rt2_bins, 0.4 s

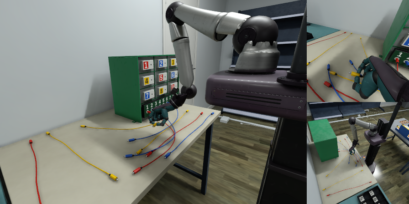R 405 74 83, -3 52 -85, 99 11 4, 2, tips 19 34 106, 19 57 108, 7 45 64, -10 43 56, -22 42 51. Base. Camera -9 576 418, 61 -73 -31, -77 -63 -3

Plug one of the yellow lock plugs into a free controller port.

0 140 67 128 127 128 40 255 129 131 127 128 126 127 128 128 128 128 128 128 128 128 128 128 128 128
